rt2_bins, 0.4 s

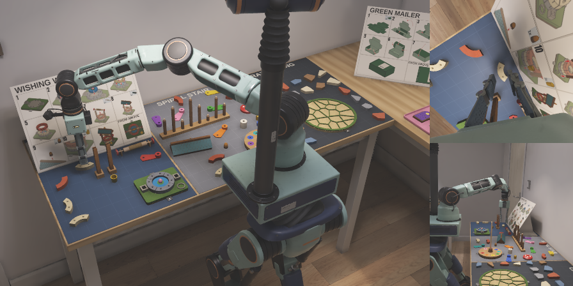R 468 493 863, 0 0 -100, 98 -20 0, 33. Base. Camera -903 734 1957, 69 -38 -62, -48 -88 0

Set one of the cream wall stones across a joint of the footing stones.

0 128 128 116 128 128 128 193 128 128 128
